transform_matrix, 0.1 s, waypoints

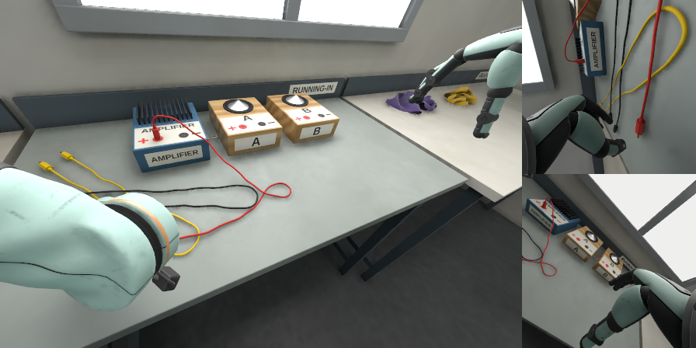R 429 -361 260, 0 0 -100, 100 0 0, 81, tips 13 -10 103, 18 89 104, 3 90 105. L 463 158 60, 5 71 -71, -100 7 -1, 19, tips 13 -17 104, 12 -61 105, 5 -37 62. Base. Head -17 25. Camera 256 -29 361, 68 -26 -69, -28 -96 10
right matrix: 0.000 1.000 -0.002 0.429 1.000 0.000 0.002 -0.361 0.002 -0.002 -1.000 0.260; gripper: 0.081; thumb: 0.013 -0.010 0.103; index: 0.018 0.089 0.104; middle: 0.003 0.090 0.105
left matrix: -0.042 -0.998 0.052 0.463 -0.704 0.066 0.707 0.158 -0.709 -0.007 -0.705 0.060; gripper: 0.019; thumb: 0.013 -0.017 0.104; index: 0.012 -0.061 0.105; middle: 0.005 -0.037 0.062
base: 0.000 0.000 0.000
head: -0.298 0.439

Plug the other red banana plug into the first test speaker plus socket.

right matrix: 0.000 1.000 -0.002 0.430 1.000 0.000 0.001 -0.360 0.001 -0.002 -1.000 0.260
left matrix: -0.042 -0.998 0.051 0.463 -0.705 0.066 0.706 0.158 -0.708 -0.006 -0.706 0.061; middle: 0.005 -0.036 0.062
base: 0.000 0.000 0.001
